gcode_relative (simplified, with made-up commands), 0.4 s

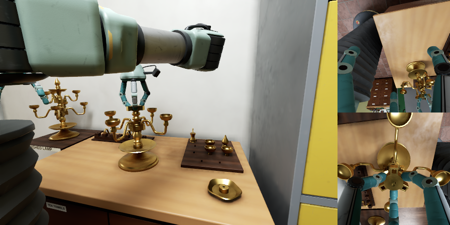R 456 -285 1122, 0 0 -100, -64 77 0, 34, tips 0 -25 146, 22 13 146, -20 12 146. L 430 73 1153, -14 -28 -95, 99 4 -15, 142, tips 0 82 147, 71 -41 147, -71 -41 147. Base. Camera -133 -394 1198, 98 -2 -18, -3 -100 -2

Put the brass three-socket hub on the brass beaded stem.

T1 G91 G1 X0.2 Y0.3 Z5.2 A0.0 B0.0 C0.0 S43.1
T1 M100 (thumb) 0.0 -24.7 10.3
T1 M100 (index) 29.7 18.7 16.6
T1 M100 (middle) -29.2 16.7 16.0
